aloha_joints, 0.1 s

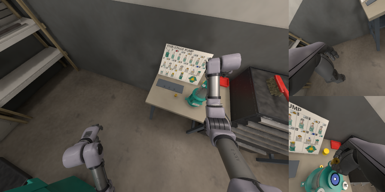R joints 43 25 77 -7 -96 45, 596 -544 1056, 1 1 -100, 50 -87 0, 17, tips 15 30 124, 22 62 125, 5 62 125, -12 42 56, -27 39 52. L joints -15 -8 140 -7 -88 -9, 346 263 915, -1 6 -100, -100 2 1, 60, tips 15 -10 125, 24 -84 126, 5 -84 125, -14 -85 122, -36 -84 109. Torso joints 478. Base. Camera 225 -9 1574, 48 -7 -87, -14 -99 0
[-0.261, -0.137, 2.443, -0.120, -1.541, -0.154, 0.62, 0.015, -0.010, 0.125, 0.024, -0.084, 0.126, 0.005, -0.084, 0.125, -0.014, -0.085, 0.122, -0.036, -0.084, 0.109, 0.742, 0.440, 1.348, -0.124, -1.669, 0.786, 0.17, 0.015, 0.030, 0.124, 0.022, 0.062, 0.125, 0.005, 0.062, 0.125, -0.012, 0.042, 0.056, -0.027, 0.039, 0.052, 0.478, 0.000, 0.000, 0.000]

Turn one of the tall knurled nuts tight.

[-0.261, -0.139, 2.443, -0.119, -1.541, -0.155, 0.62, 0.015, -0.009, 0.125, 0.024, -0.084, 0.126, 0.005, -0.084, 0.125, -0.014, -0.085, 0.122, -0.036, -0.084, 0.109, 0.894, 0.338, 1.064, -0.417, -1.774, 1.174, 0.01, 0.018, 0.054, 0.115, 0.021, 0.051, 0.121, 0.005, 0.050, 0.120, -0.012, 0.043, 0.056, -0.027, 0.040, 0.051, 0.478, 0.000, 0.000, 0.000]
